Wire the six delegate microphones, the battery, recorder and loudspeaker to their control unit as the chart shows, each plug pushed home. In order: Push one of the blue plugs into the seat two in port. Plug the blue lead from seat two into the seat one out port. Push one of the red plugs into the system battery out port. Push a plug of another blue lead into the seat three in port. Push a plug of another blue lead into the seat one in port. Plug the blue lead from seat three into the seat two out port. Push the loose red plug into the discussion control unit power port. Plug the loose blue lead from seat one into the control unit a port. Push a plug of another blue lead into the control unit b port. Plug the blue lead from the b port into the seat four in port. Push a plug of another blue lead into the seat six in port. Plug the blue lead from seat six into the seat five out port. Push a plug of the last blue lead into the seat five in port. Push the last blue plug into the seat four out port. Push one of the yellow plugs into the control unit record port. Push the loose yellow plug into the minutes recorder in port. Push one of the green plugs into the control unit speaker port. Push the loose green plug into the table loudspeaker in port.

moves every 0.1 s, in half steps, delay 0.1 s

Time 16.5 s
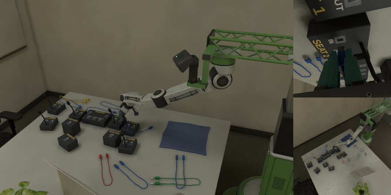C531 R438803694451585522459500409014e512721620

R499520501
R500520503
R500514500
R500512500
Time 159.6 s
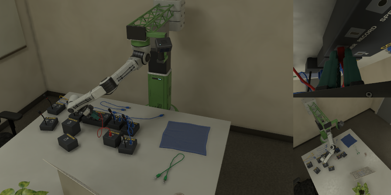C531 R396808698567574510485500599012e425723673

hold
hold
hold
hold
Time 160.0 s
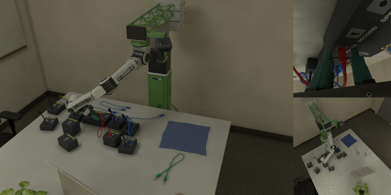C531 R396808698567574510485500599034e425723672

hold
R499496501e497494500
R490484498e493484501
R479470498
R469456496
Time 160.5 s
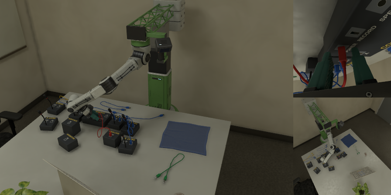C531 R395807698566574510485500599034e425722672

R463444496
R465426495e483456505
R472414499e487450501
R497432523497498500500e502458493
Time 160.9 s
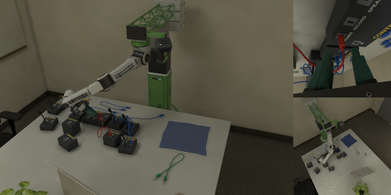C531 R388795697566574510485500599034e421716674

R527460549493492498500e516476485
R558474566485480495500e527480477
R577474573476468492500e535474473
R588478563469460491500e539472471
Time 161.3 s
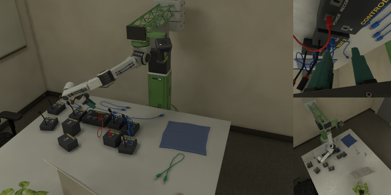C531 R392784705566574510478507597034e424709671

R589484550466454491500e539476471
R588490538463452491500
R586494529462454489500
R580496523464454488500
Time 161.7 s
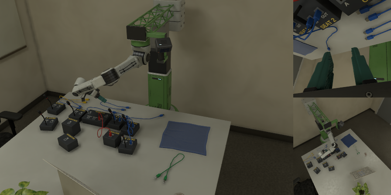C531 R411781717567573513451531581034e432703665

R579498519464454488500e533476482
R579500516464454488500e529468487
R576500513464456488500
R576502510464456488500
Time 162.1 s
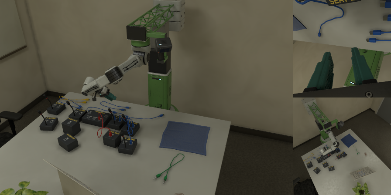C531 R428780721568571515432554550034e439698661

R575504509462456486500e537496484
R573504507462456486500e541502483
R572506506462456486500e551514479
R573508505462456486500e557520479
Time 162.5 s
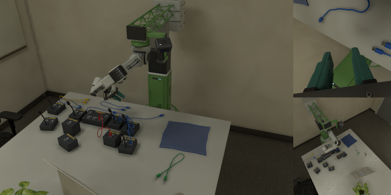C531 R443781723570570518428569509034e447696658

R573508505462458486500e560522479
R572508503461458485500e560524482
R571510502462458484500e567534483
R571514502462458484500e578544486
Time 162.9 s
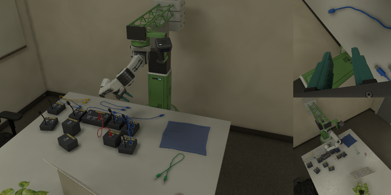C531 R459783723570568521439572467034e459700654

R571514499461458485500e584538489
R569516497461460485500e588538494
R569518497462460484500e592542501
R569518497461460482500e593538505
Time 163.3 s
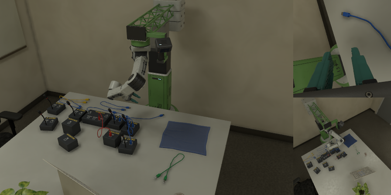C531 R474786723571567524463564432034e477709651

R569522497461460482500e602542514
R568526496461460482500e593530516
R569528495461460482500e589522523
R568534493459462481500e591524526
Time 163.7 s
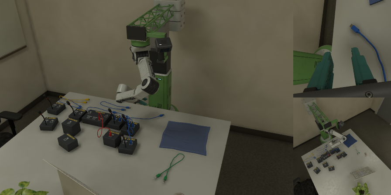C531 R489791723572565526494544410034e498716654

R568540493459462481500e584522530
R567556495461462482500e588532540
R562566493464464482500e606554562
R544568497473474487500e594570570
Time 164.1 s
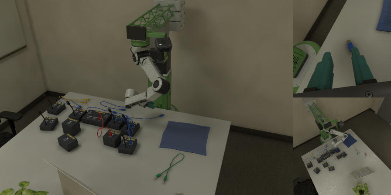C531 R504800721573563528525514404034e517722661

R523558498485486493500e561562558
R509534497e526538533
hold
hold
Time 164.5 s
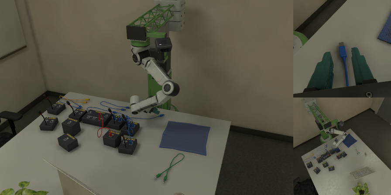C531 R510812721573562530538500408034e531734672

hold
R518524510500496500500e545532551
R536546521500490500500e584554600
R536546521e574552601
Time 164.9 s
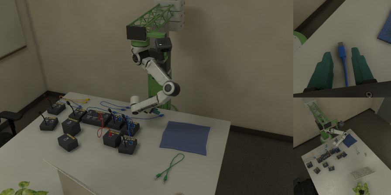C531 R512814721573562530539500408034e535736676

R522534512e544536572
R511522506e520526544
R506514503e509516524
R500508500e504508510
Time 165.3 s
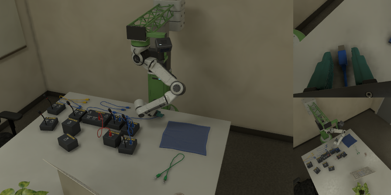C531 R517821724571562533542500409034e546745693

hold
R500502500
R500502500500500500466
hold
hold
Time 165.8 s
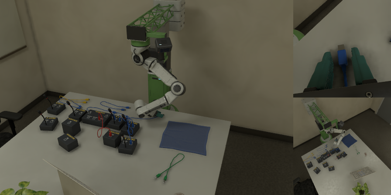C531 R517823724572561533542500409034e546746694

hold
hold
hold
hold
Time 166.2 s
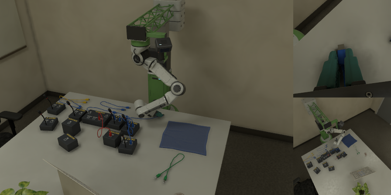C531 R517823724572561533542500409015e546746694

hold
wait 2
R500482500e499482484
R500460500e498462466
R500438500e493444452
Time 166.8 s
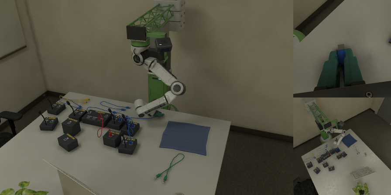C531 R517822724572562533542500409014e546745693

R499430501e495444457
R500438500e495446463
R500454500e492454466
R500474500e491472476
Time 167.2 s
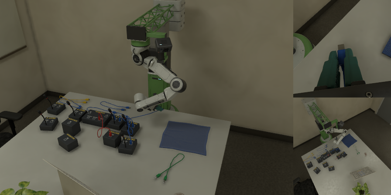C531 R517807724571562533542500409014e545733684

hold
hold
hold
B500498500
B500491500
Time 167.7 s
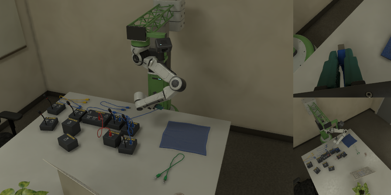C531 R517805724572562533542500409014e544730681

B500482500
B500474500
B500466500
B500458499
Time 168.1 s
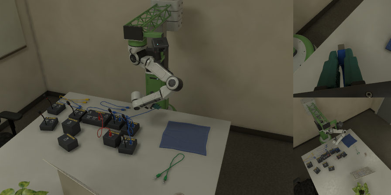C531 R510805727572562533542500409014e537730684

B500451499
B500445500
B500440499
B500437499
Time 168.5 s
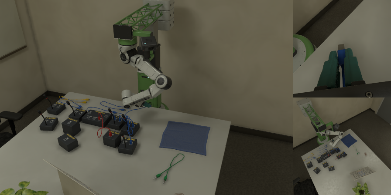C531 R493805733572562533542500409014e517730692

B500436499
B500436499
B500437500
B500439499
